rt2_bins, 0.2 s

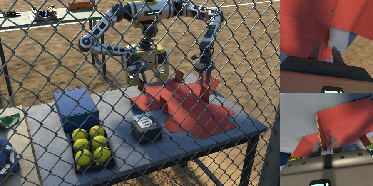R 351 -154 62, 64 14 -76, -16 99 5, 31. L 564 154 122, 15 0 -99, -14 99 -2, 39. Base. Camera 1980 -743 926, -83 29 -47, 33 94 0

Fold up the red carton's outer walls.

0 128 126 125 128 91 126 186 140 130 110 131 127 128 169 128 128 128
